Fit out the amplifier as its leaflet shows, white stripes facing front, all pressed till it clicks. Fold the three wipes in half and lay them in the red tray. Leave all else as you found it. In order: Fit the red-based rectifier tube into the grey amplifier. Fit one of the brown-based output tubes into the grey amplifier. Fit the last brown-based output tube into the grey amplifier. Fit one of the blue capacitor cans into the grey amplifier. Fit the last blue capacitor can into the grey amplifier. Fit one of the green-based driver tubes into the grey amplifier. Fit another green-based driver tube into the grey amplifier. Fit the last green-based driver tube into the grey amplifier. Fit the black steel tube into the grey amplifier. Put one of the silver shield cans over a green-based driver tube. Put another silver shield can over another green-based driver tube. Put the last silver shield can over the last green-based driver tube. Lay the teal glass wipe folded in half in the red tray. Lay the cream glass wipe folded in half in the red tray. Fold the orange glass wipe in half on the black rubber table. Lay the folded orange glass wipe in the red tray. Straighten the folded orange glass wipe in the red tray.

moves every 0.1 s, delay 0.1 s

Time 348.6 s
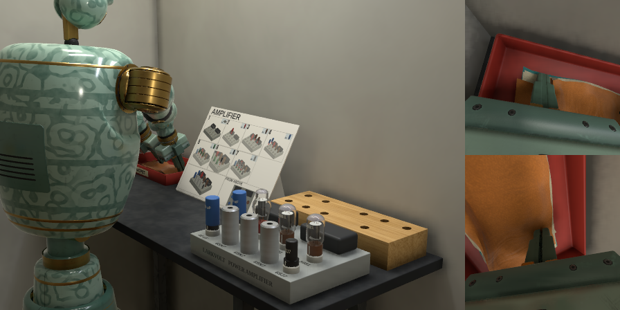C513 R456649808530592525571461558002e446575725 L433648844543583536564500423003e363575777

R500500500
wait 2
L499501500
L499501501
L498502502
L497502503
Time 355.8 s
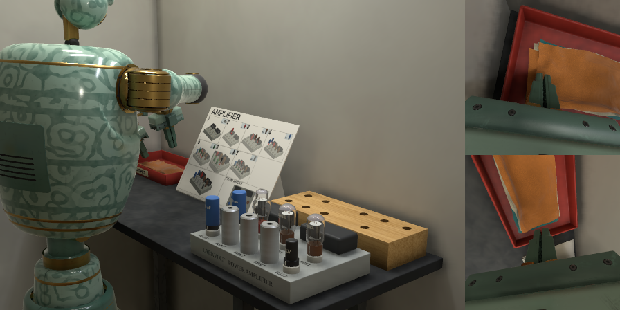C513 R449622798519597516575476562003e472561726 L418644839533591527564500423002e347568781

L499512500e505504498
L499507500
L500504500
L500502499
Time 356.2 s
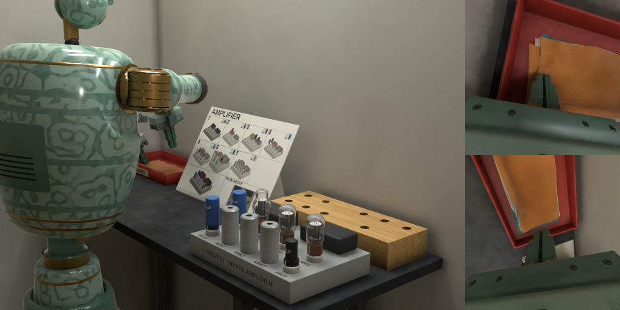C513 R449622798519597516575475562003e472560726 L418648839533591527564500423002e349570781

hold
hold
L499501499
L498501498
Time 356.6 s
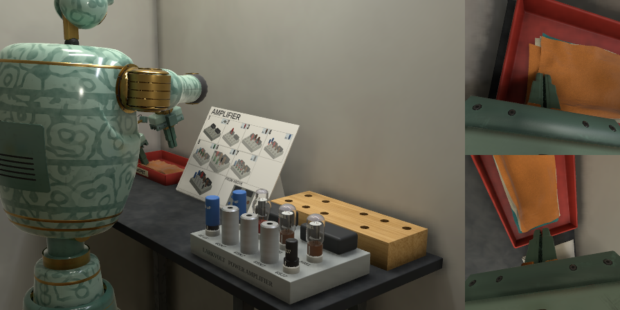C513 R449622798519597516575475562003e472561726 L418648839533591527564500423002e349570780

L496501497
L496501496
L496501496
L496501497
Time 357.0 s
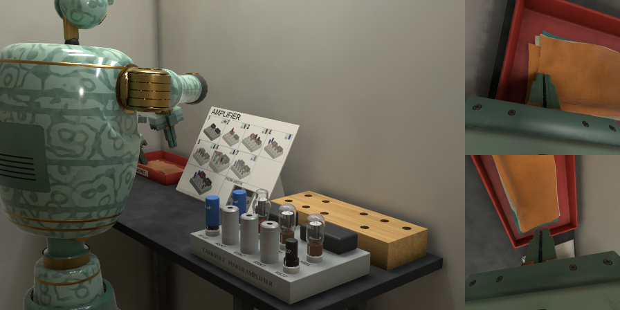C513 R449622798519597516575476562003e472561726 L417648838533590527564500423002e347569781

L495501497
L495501496
L496501496
L497501497
